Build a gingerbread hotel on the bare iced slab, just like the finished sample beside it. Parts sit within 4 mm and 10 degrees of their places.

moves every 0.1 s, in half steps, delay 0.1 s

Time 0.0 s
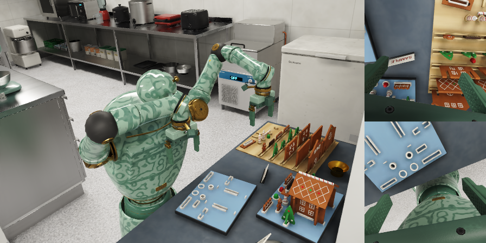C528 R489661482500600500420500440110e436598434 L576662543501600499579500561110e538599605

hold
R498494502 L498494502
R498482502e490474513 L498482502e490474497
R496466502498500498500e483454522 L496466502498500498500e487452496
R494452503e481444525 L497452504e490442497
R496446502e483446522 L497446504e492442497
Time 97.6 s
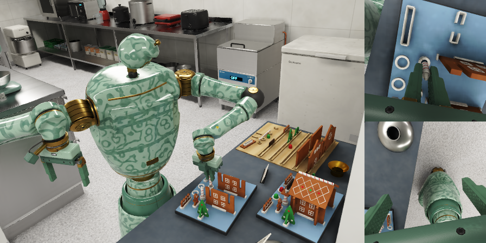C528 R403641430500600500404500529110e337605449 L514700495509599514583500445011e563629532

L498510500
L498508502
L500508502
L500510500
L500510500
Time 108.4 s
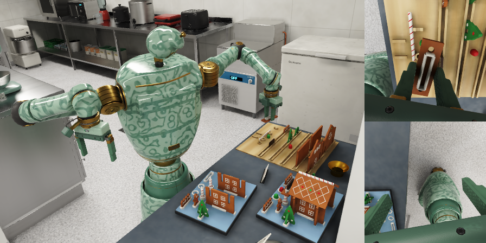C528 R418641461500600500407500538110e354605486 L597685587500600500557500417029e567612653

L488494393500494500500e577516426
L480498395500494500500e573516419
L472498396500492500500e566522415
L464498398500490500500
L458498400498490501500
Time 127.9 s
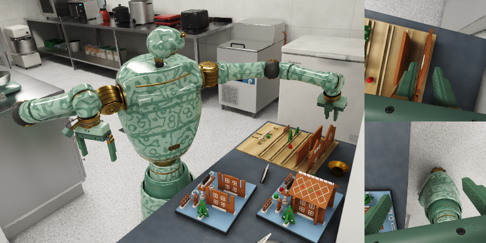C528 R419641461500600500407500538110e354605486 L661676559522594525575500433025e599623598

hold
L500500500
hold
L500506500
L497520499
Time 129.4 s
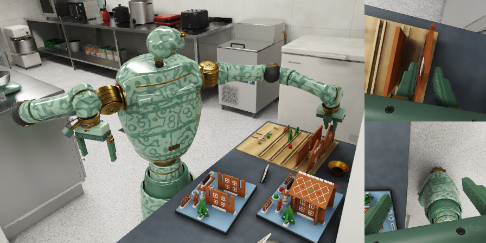C528 R419641461500600500407500538110e354605486 L661688559523594525574499433024e599627597

L501500502500500500497
hold
L498498501500500500497
L498498501
L500498500500500500497
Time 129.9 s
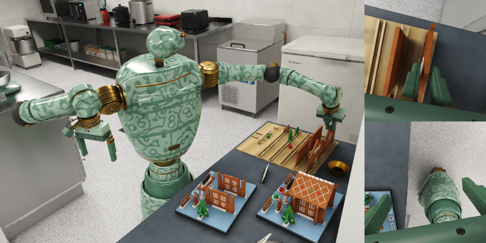C528 R419641461500600500407500538110e354605486 L661688559524594525574499433016e599627597

hold
L500500500500500500497
hold
L498498501500500500497
hold
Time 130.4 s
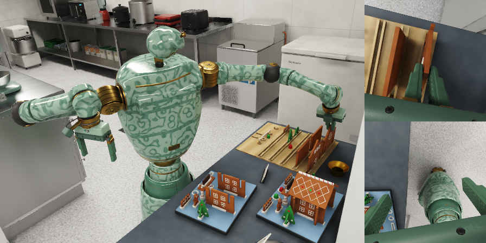C528 R419641461500600500407500538110e354605486 L661688559524594525574499433006e599627597

L501498502500500500497
hold
hold
L498498501500500500506
hold
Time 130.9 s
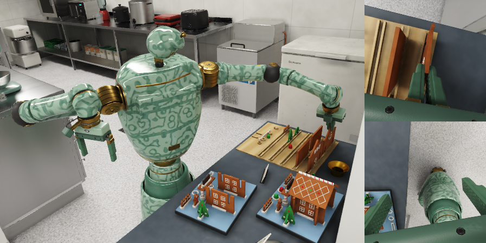C528 R419641461500600500407500538110e354605486 L661688559524594525574499433005e599627597

hold
L500500500
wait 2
L500482500
L500460500
L498434501e502474506
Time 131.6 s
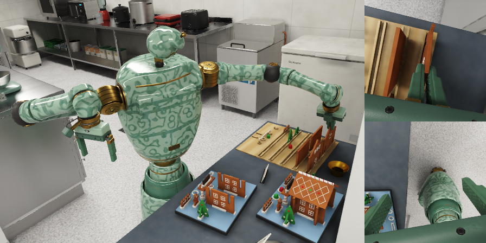C528 R419641461500600500407500538110e354605486 L661686559524594525574499433005e599626597

L498412501
L497396499
L495396489500498500500
L481416460497498503500
L463442430495496506500
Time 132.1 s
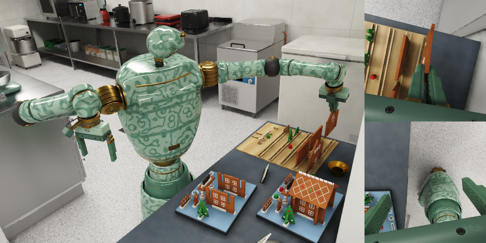C528 R419641461500600500407500538110e354605486 L660662557523594525575499434005e599619597

L451468410495496506500
L443484403494496506500
L439492404494496508500
L435492407494494508500
L432490410496494508500
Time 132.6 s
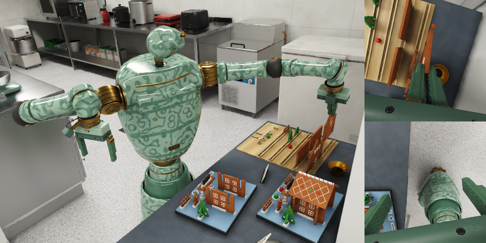C528 R419641461500600500407500538110e354605486 L646655532516596521577501437005e599616583

L427490412496496508500
L423492415497496505500
L423492419497496505500
L419492421498498507500
L418494425500498506500
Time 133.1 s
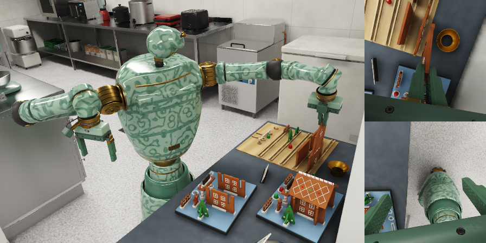C528 R419641461500600500407500538110e354605486 L626653509510598519580503440005e596612567

L413498429501496504500
L410500434
L407500437501498502500
L406500439501498504500
L403500444503496501500
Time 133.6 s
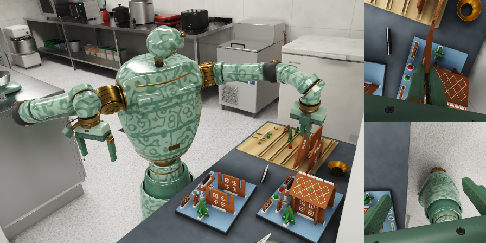C528 R419641461500600500407500538110e354605486 L602653490507598520581506442005e589609552

L400500449504498499500
L398498454504498499500
L397498459504498499500
L396500463503498497500
L394500468503500495500
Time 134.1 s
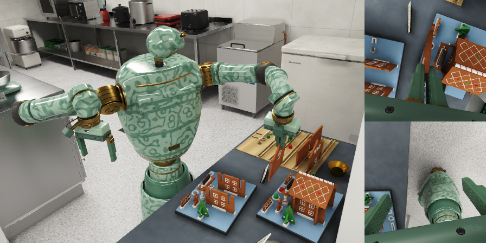C528 R419641461500600500407500538110e354605486 L574653477508597524583507444005e577605537

L394500474504500492500
L391500479504498492500
L393502485503498491500
L398510490503500491500
L419542496502500493500
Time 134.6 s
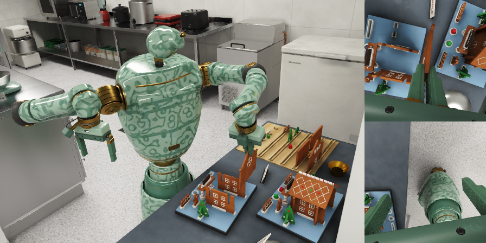C528 R418641461500600500407500538110e354605486 L545654471515595527583502445005e562601525

L448572500501500496500
L477576501501500497500
L494560502
L499532503
hold
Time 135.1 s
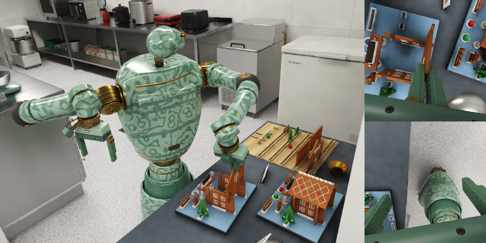C528 R419641461500600500407500538110e354605486 L536670470518594529584500445005e555609520

hold
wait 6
L501500502
L501504502
L499508503
L499510503
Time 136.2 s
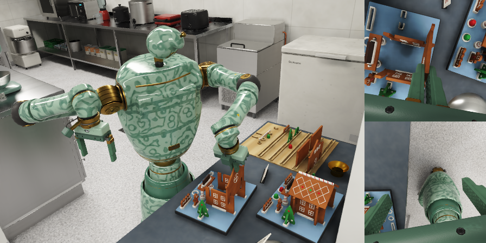C528 R418641461500600500407500538110e354605486 L536671470518594529584500445005e556611520

L499510503
L499508503
L498508501
L498510501
L501510502500502500500
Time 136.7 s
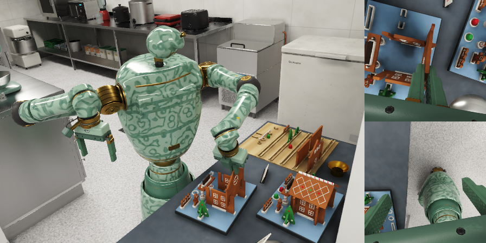C528 R418641461500600500407500538110e354605486 L535674471518594529584500445005e556612520

L501510502
L501508502
L498508501
L500510500
L500510500
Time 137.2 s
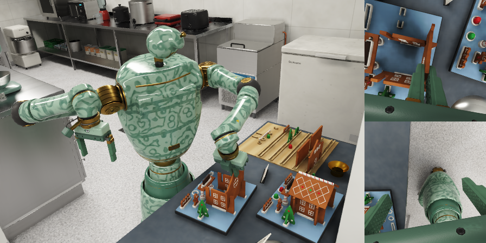C528 R418641461500600500407500538110e354605486 L535677471519594529583501444005e556614520

L501508502
L499508503
L499510503
L500510500
L500510500
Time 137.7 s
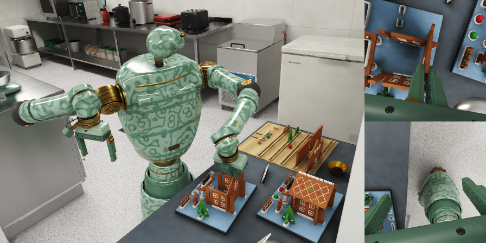C528 R418641461500600500407500538110e354605486 L535680471519594529583501444005e556616520

L498510501
L499508503
L501508502
L501510502
L500510500
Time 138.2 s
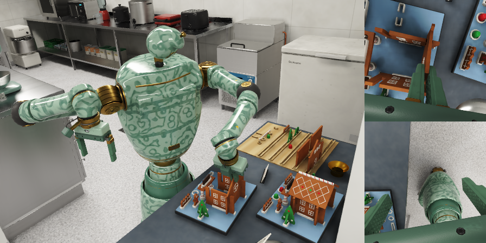C528 R418641461500600500407500538110e354605486 L535683471519594529583500444005e556618520

L498506501
hold
hold
hold
L501500502500500500512
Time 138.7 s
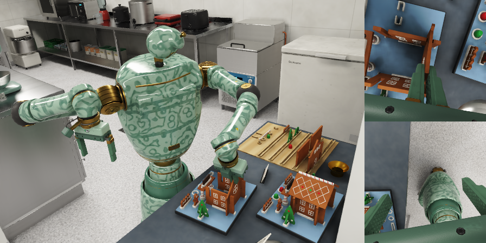C528 R418641461500600500407500538110e354605486 L535685471519594529583500444005e555619519

hold
hold
hold
L500494500
L500472500
L503448501
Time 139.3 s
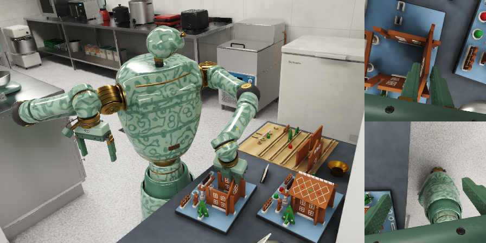C528 R418641461500600500407500538110e354605486 L535685471519594529583500444017e556619519

L519428513
L539422525498500501500
L565448541497500503500
L586480553495502504500
L596498558495504506500
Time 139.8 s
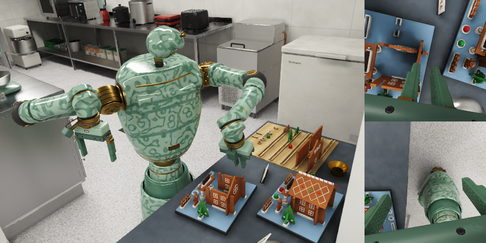C528 R418641461501600500407500538110e354605486 L543669476518595527583500444017e565608526

L597500558494504506504
L595502556494504506500
L598504558494504506504
L597504556492504507500e559526589
L594502554490504507500e551528591
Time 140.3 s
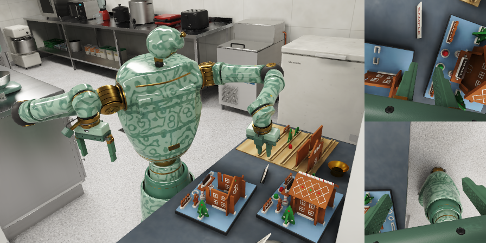C528 R418641461501600500407500538110e353605486 L569669491514597520581501441025e587610548

L594502554492504507500
L594502554491504505500
L594502554491504505500
L595502556492506507500
L594502554492504507500
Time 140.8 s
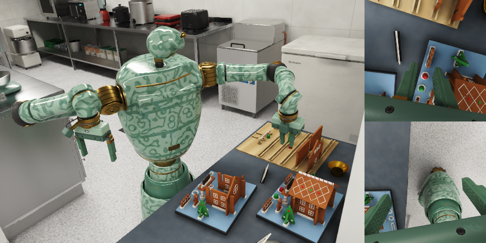C528 R418641461501600500407500538110e354606486 L595670505508599510578500438025e597617572

L594502554491504505500
L592502555491504505500
L593504557493504504500
L591512556495502504500
L581524550495502504500
